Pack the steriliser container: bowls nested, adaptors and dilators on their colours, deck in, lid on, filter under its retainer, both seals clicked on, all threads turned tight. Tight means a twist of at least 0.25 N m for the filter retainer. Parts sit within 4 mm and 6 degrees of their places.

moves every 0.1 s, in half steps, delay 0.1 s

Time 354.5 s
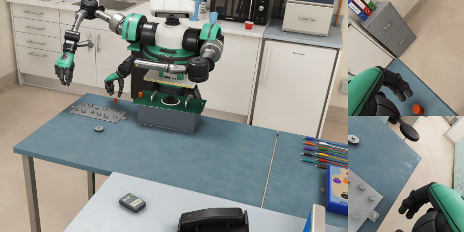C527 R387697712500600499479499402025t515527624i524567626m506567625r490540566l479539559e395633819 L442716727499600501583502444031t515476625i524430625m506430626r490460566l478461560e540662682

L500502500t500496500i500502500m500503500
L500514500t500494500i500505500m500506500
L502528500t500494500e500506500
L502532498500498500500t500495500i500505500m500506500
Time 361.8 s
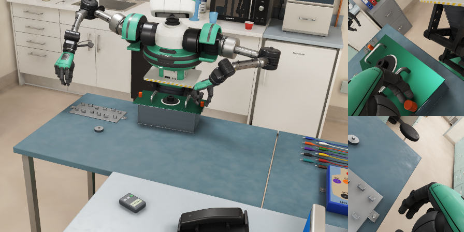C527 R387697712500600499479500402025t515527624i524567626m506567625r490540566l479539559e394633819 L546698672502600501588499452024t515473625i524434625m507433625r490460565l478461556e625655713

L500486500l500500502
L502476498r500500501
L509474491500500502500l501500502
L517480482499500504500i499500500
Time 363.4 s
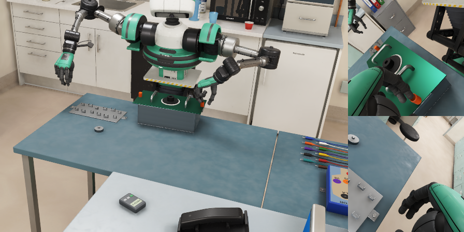C527 R387697712500600499479499402025t515527624i524567626m506567625r490540566l479539559e394633819 L549694668499600501588502452024t515473625i524434626m507433625r490460566l479461559e625654713

L502496500
L502494502
L500494502i500499500
Li499502499
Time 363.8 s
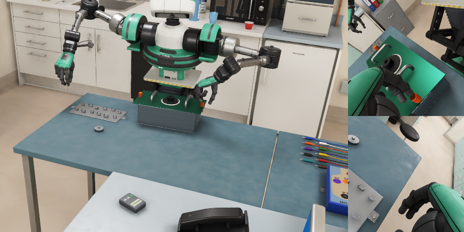C527 R387697712500600499479499402025t515527624i524567626m506567625r490540566l479539559e395633819 L549693668500600500588500452026t515473625i524430627m507433625r490460566l479461559e625653714

hold
Li500502499
L500496498t500502500i500499499m500498500
L503480494t500508500i500493500m500492501
L506462485t500513500i500487500m500487501
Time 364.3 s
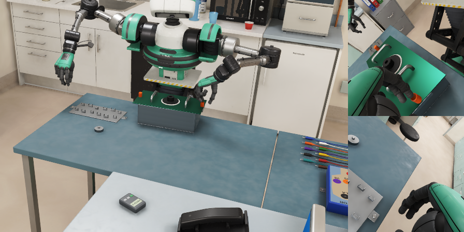C527 R387697712500600499479499402025t515527624i524567626m506567625r490540566l479539559e395633819 L549693668500600500588500452027t515474625i524432625m507432625r490460566l479461559e625653713

L517460456t500515500i500485500m499485500
L529466430
L533472418
L530476422m500499500
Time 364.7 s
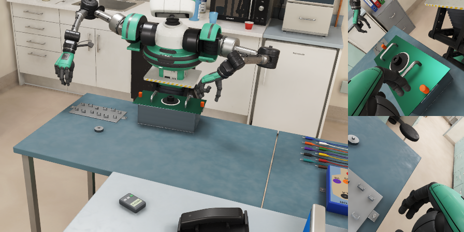C527 R387697712500600499479499402025t515527624i524567626m506567625r490540566l479539559e395633819 L554685657500600500588500452058t515490625i524416626m506416625r490460566l479461559e620653706

L524482437
L517486456
L509492479
hold
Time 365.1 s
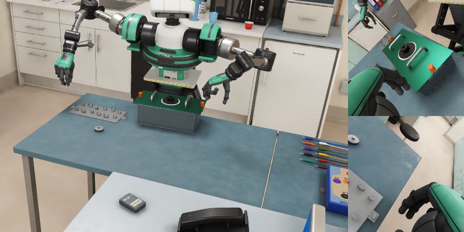C527 R387697712500600500479500402025t515527624i524567626m506567625r490540566l479539559e395633819 L559681645500600500588500452060t515491625i524416626m506416625r490460566l479461559e615653700

L500500500
hold
L500500500
hold
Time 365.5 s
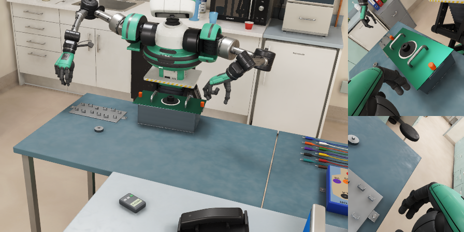C527 R387697712500600499479499402025t515527624i524567626m506567625r490540566l479539559e395633819 L559681645500600500588500452060t515491625i524416626m506416625r490460566l479461559e615653700

hold
hold
hold
hold
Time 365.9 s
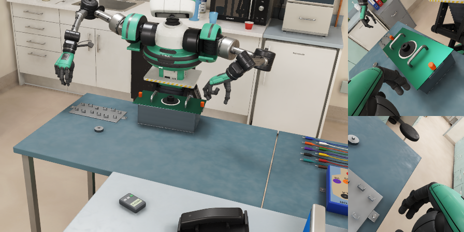C527 R387697712500600499479499402025t515527624i524567626m506567625r490540566l479539559e395633819 L559681645500600500588500452060t515491625i524416626m506416625r490460566l479461559e615653700

done
